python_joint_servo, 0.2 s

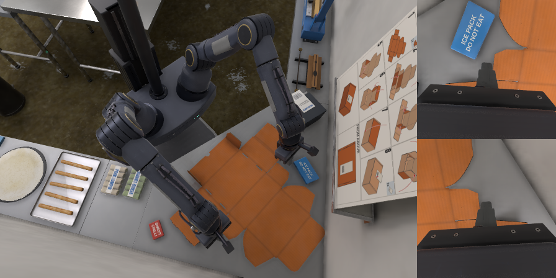R joints -7 44 -9 74 -17 45 5, 641 -218 42, 31 2 -95, 5 -100 -1, 0. L joints -12 43 -7 80 -26 44 24, 618 172 42, 31 2 -95, 5 -100 0, 0. Torso joints 406. Base. Camera 649 -256 948, -32 26 -91, 66 75 -2
right.servo_j([-0.123, 0.768, -0.164, 1.289, -0.289, 0.793, 0.088])
right.gripper.move(0.000)
left.servo_j([-0.205, 0.742, -0.116, 1.403, -0.458, 0.765, 0.422])
left.gripper.move(0.000)
torso.move(0.406)
base.move(0.000, 0.000, 0.000)

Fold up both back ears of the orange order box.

right.servo_j([-0.116, 0.790, -0.168, 1.306, -0.291, 0.754, 0.092])
left.servo_j([-0.200, 0.767, -0.124, 1.419, -0.465, 0.724, 0.434])
